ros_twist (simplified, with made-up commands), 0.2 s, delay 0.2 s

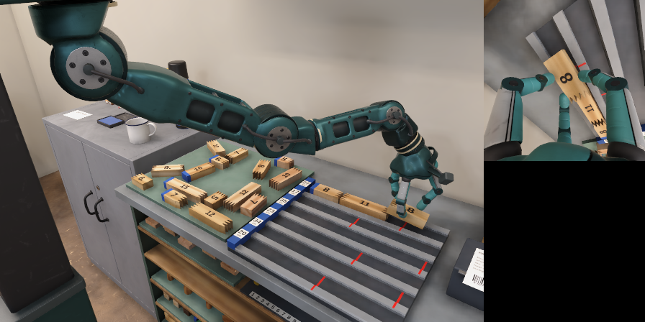R 601 -367 68, 3 -5 -100, -51 86 -6, 41, tips 0 -27 150, 29 17 153, -22 13 151. Base. Camera -181 -561 579, 64 61 -46, 67 -74 -5

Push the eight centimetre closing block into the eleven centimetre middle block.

twist: {linear: {x: 0.005, y: 0.000, z: -0.049}, angular: {x: 0.00, y: 0.00, z: 0.00}}
gripper: {position: 0.026}
thumb: {thumb_x: 0.000, thumb_y: 0.000, thumb_z: 0.000}
index: {index_x: 0.000, index_y: 0.000, index_z: 0.000}
middle: {middle_x: 0.000, middle_y: 0.000, middle_z: 0.000}
cmd_vel: {linear: {x: 0.000, y: 0.000}, angular: {z: 0.00}}
